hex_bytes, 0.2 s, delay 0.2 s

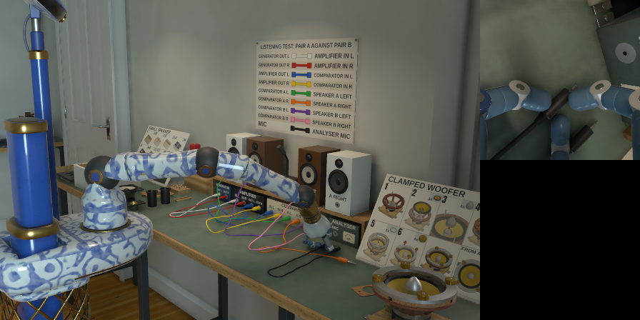R 295 635 1635, 37 82 44, 93 -28 -25, 19, tips 0 -17 132, 15 9 133, -15 9 132. Base. Camera 642, 0 20 98, 100 0 0

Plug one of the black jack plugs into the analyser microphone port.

8048027FB7FB8107F1EE98008337FF7D27EC7FF82D7E17F6800800800
